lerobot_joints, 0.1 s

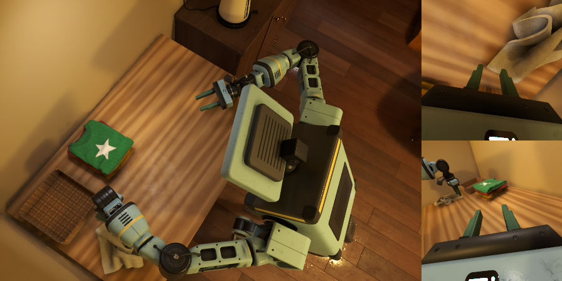R joints 114 75 -82 136 34 -22 54, 524 -177 179, 72 66 -22, 68 -74 1, 44. L joints 134 36 -106 61 97 -86 -158, 662 352 50, 1 9 -100, 2 100 9, 38. Torso joints 286. Base. Camera 348 463 1412, 6 -38 -92, -92 -38 10
{"right_j1.pos": 114.2, "right_j2.pos": 75.2, "right_j3.pos": -82.1, "right_j4.pos": 135.7, "right_j5.pos": 33.9, "right_j6.pos": -22.1, "right_j7.pos": 54.1, "right_grip.pos": 40, "left_j1.pos": 134.3, "left_j2.pos": 36.3, "left_j3.pos": -106.5, "left_j4.pos": 60.9, "left_j5.pos": 97.2, "left_j6.pos": -86.0, "left_j7.pos": -158.0, "left_grip.pos": 35, "t1.pos": 285.6, "forward.pos": 0.0, "left.pos": 0.0, "turn_left.pos": 0.0}

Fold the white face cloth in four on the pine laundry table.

{"right_j1.pos": 113.7, "right_j2.pos": 75.6, "right_j3.pos": -81.7, "right_j4.pos": 135.9, "right_j5.pos": 33.5, "right_j6.pos": -21.8, "right_j7.pos": 54.8, "right_grip.pos": 40, "left_j1.pos": 134.0, "left_j2.pos": 36.0, "left_j3.pos": -106.6, "left_j4.pos": 60.6, "left_j5.pos": 96.9, "left_j6.pos": -86.0, "left_j7.pos": -158.5, "left_grip.pos": 37, "t1.pos": 285.6, "forward.pos": 0.2, "left.pos": -0.1, "turn_left.pos": 0.0}
